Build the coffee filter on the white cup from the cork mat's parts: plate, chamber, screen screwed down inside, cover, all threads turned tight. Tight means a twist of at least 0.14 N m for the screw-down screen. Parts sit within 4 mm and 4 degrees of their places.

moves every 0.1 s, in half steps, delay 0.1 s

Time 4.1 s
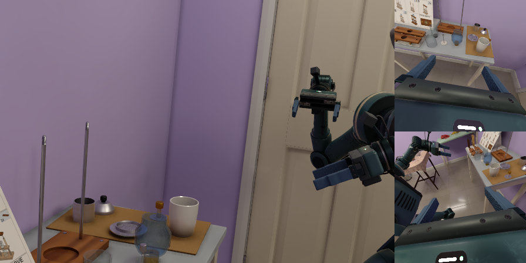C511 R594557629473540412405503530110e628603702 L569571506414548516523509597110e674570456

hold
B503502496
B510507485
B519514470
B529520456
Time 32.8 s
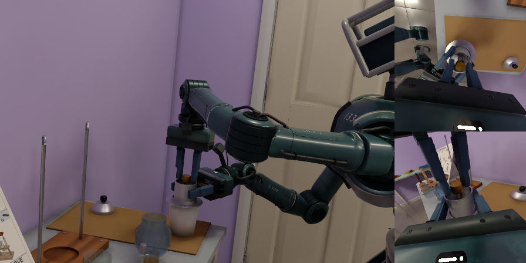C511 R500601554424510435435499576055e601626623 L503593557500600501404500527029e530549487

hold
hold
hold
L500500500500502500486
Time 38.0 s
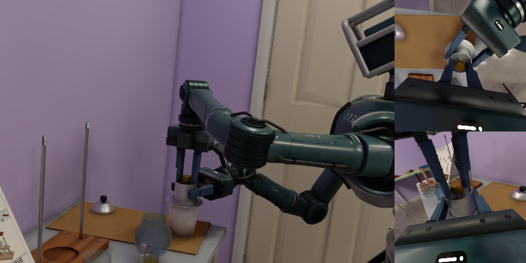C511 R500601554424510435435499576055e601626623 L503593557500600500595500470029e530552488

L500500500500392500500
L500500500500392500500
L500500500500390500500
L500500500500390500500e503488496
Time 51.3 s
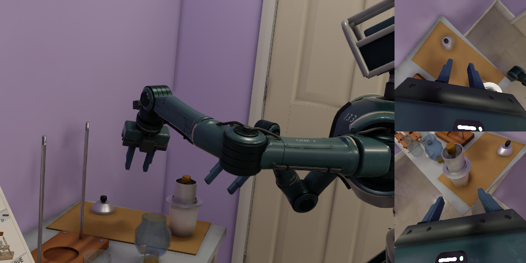C511 R524602575442565451435500576080e596621635 L469593571479590539595510530036e528558494

L461524518521474505500
L461526518521472505500
L458532520521472505500
L460534520521474505500
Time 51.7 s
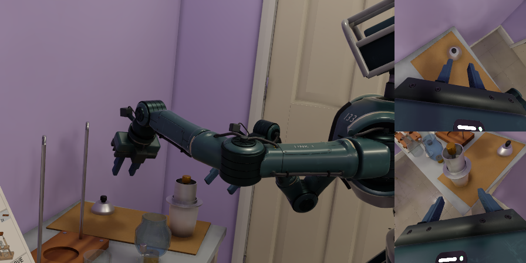C511 R524602575442565451435500576080e595621635 L460598575467582547586507550036e529563494

L462540520521474505500
L467544519517476505500
L477540517510486504500
L486530512504494503500
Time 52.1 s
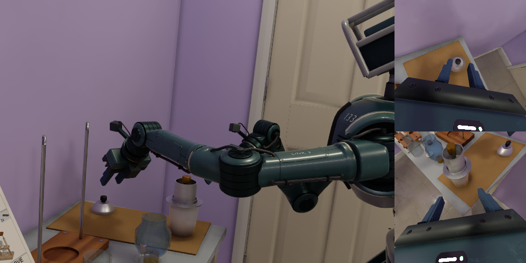C511 R524602575442565451435500576080e595621635 L451607579454573551575500567036e529570498

L493518505
hold
hold
hold
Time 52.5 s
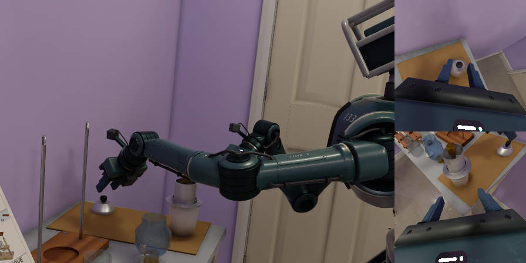C511 R524602575442565451435500576080e595621635 L449611581452571551573500569036e529572500

L495518505
L490536513
L490542515
L490532511502500500500
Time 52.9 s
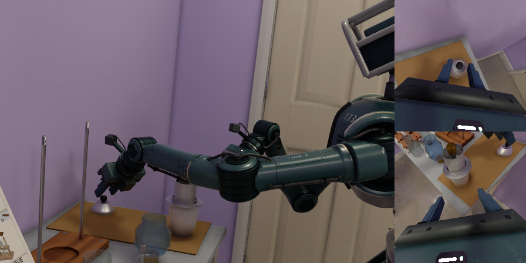C511 R524602575442565451435500576080e595621635 L448616582452572551573500568036e529574502

L493518505
L498506502
hold
L500500500
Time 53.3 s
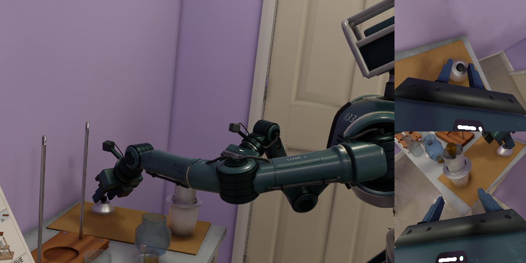C511 R524602575442565451435500576080e595621635 L447619584452571552573499568036e529576506

L500500500500500500474
hold
hold
hold
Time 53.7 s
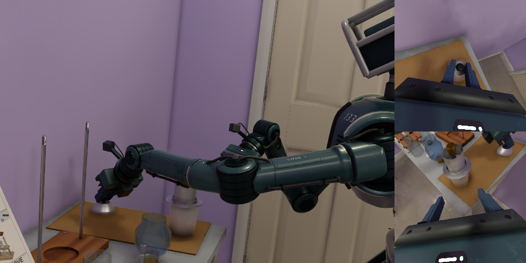C511 R524602575442565451435500576080e595621635 L447619584452571552573499568018e529576506

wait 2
L500498500
L509486497
L521468495
L540454490
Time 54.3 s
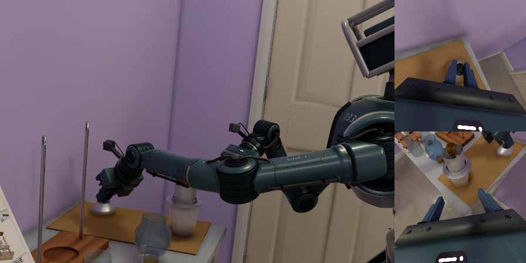C511 R524602575442565451435500576080e595621635 L448618583452571552573499568016e529575504

L559446485500498500500e502470436
L570440482
L574440481500496498500
L576440481500494498500
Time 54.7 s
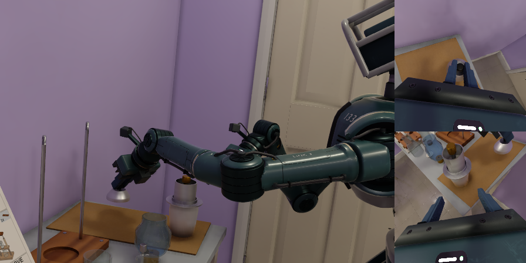C511 R524602575442565451435500576080e596621635 L460607580451571551572500569016e530570491

L578442480
L578440480500496500500
L578442480500494500500
L578442482498494500500
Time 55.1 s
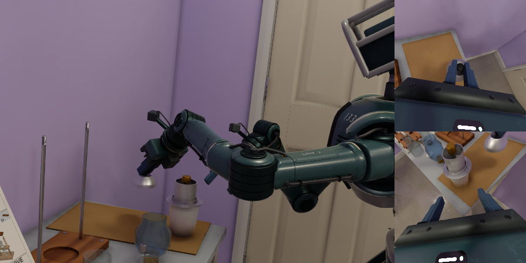C511 R524602575442565451435500576080e596621635 L477594576450571549570499572016e533565480

L578444482498494498500
L576446481500496498500
L570452482
L552464488500498500500
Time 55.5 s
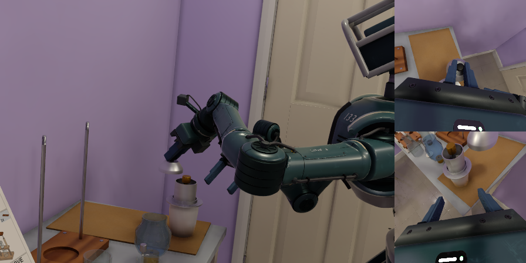C511 R524602575442565451435500576080e596621635 L494582572448571547566500575016e536560474

L533476493e501478492
L517488497e503486496
hold
hold
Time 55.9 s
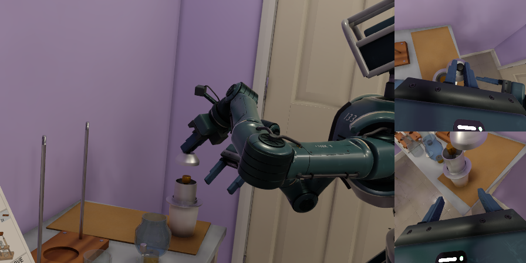C511 R524602575442565451435500576080e596621635 L502576570447571546566500575016e537556472

hold
L500506486
L501514470
R500500500 L501520456500500498500
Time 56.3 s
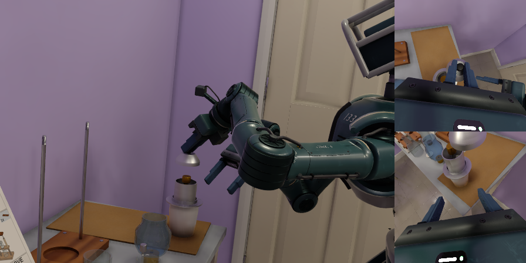C511 R524602575442565451435500576080e595621635 L502577569447571546566500575016e537556471

L499522451
L502524462
L501522478
L500522490
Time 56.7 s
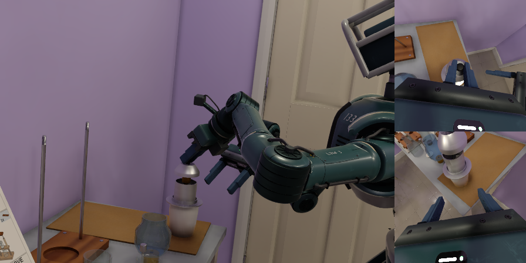C511 R524602575442565451435500576080e595621635 L502581559448571547566499575016e543559462

L499520496
L500520500
L500518500
L500510500
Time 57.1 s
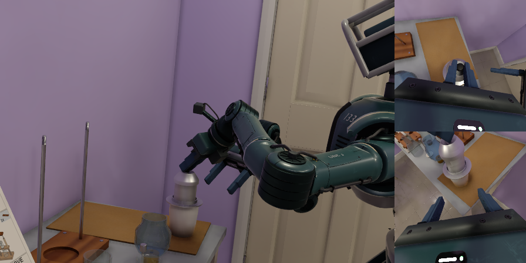C511 R524602575442565451435500576080e595621635 L502586558448572546566499575016e545561460

L500504500
hold
hold
L500502500500500500540
L500502500500500500540
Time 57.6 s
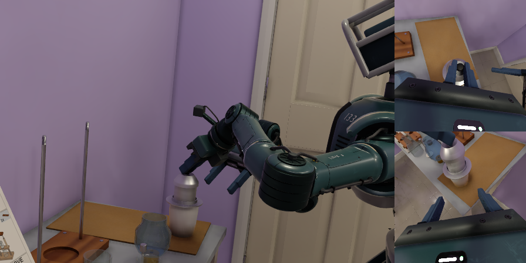C511 R524602575442565451435500576080e595621635 L502587558447571547566499575016e545561460

L500498500500500500540
L500496498498500498539
L499486494
L497474483
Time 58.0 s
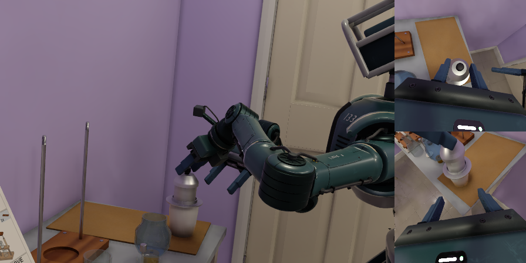C511 R524602575442565451435500576080e595621635 L502587558448572546566499575049e545561460

L491462464
L488454448
L486450435
L485450427
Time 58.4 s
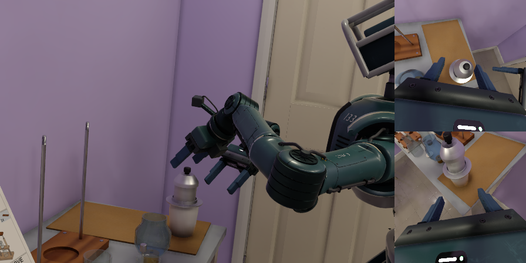C511 R524602575442565451435500576080e595621635 L501579551448572546566499575070e549558455

L487456429
L485462437
L489474454
L493482469
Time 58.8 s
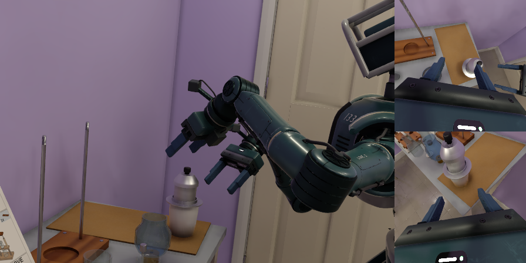C511 R524602575442565451435500576080e595621635 L498570536448572546566499575070e558555447

L496492485
L499498496
hold
hold
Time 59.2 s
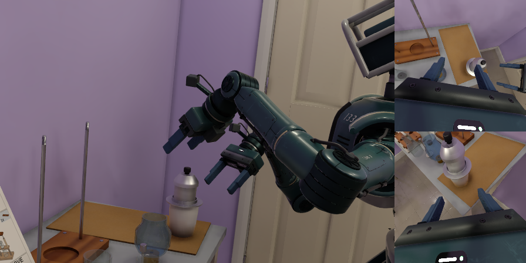C511 R524602575442565451435500576080e595621635 L497567531448572546566499575070e560555446

hold
hold
hold
hold
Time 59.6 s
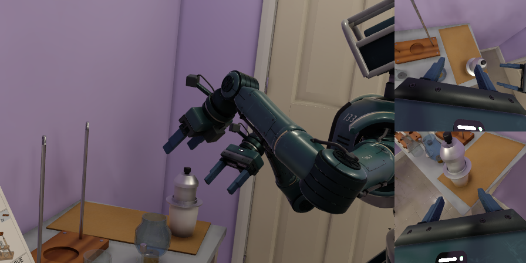C511 R524602575442565451435500576080e595621635 L497567531448572546566500575070e560555446

hold
hold
hold
hold
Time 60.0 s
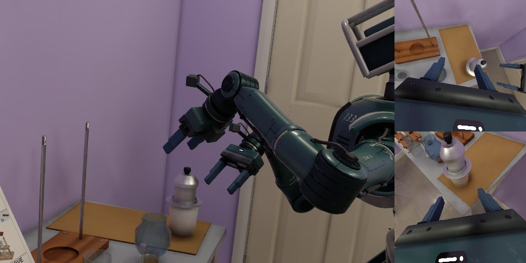C511 R524602575442565451435500576080e595621635 L497567531448572546566500575070e560555446

done
